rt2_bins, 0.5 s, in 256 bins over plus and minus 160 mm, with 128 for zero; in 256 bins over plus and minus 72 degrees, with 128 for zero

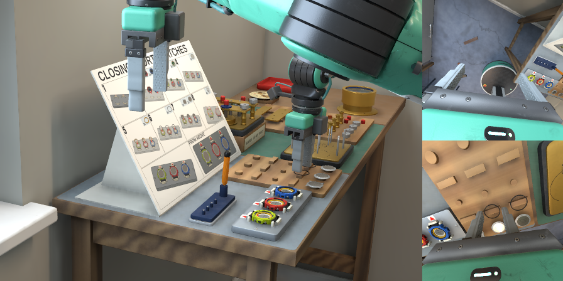R 429 -328 38, 0 0 -100, -38 -92 0, 38. L 629 216 309, 0 0 -100, 0 -100 0, 110. Base. Camera 373 1141 545, 17 -94 -30, -98 -19 4

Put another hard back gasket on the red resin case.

0 128 128 121 128 128 128 167 128 128 128 128 128 128 0 128 128 128
